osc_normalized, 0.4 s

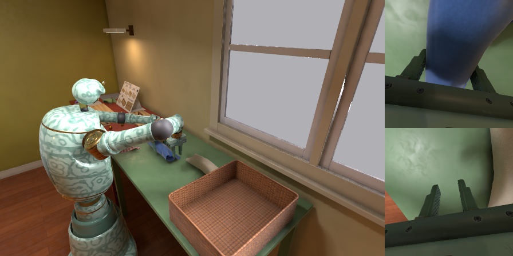R 486 -254 148, 0 -1 -100, 100 1 0, 33. L 514 13 51, 2 -23 -97, 100 1 2, 71. Base. Camera -78 -1149 819, 55 72 -43, 80 -61 0

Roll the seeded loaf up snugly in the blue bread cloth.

[0.000, 0.000, 0.000, 0.000, 0.000, 0.000, 0.39, 0.054, -0.002, 0.204, 0.000, 0.000, 0.000, -0.27, 0.000, 0.000, 0.000]
